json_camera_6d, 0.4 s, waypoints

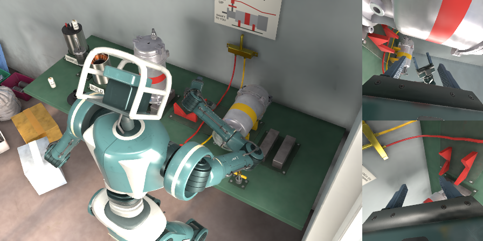R 72 -141 1602, 14 -32 94, -21 91 35, 82. L -157 -127 1652, 96 -26 2, -17 -66 -74, 82. Base. Camera 1328, -6 -66 -75
{"right": {"position": [0.072, -0.141, 1.602], "rotation": [0.966, 0.251, -0.062, -0.214, 0.912, 0.349], "gripper": 0.082}, "left": {"position": [-0.157, -0.127, 1.652], "rotation": [-0.205, -0.706, 0.678, -0.166, -0.657, -0.735], "gripper": 0.082}, "base": [0.000, 0.000, 0.000]}

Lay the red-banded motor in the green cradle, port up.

{"right": {"position": [-0.027, -0.169, 1.633], "rotation": [0.969, 0.197, -0.146, -0.057, 0.759, 0.649], "gripper": 0.082}, "left": {"position": [-0.226, -0.194, 1.697], "rotation": [-0.548, -0.660, 0.513, -0.090, -0.563, -0.821], "gripper": 0.082}, "base": [0.000, 0.000, 0.000]}
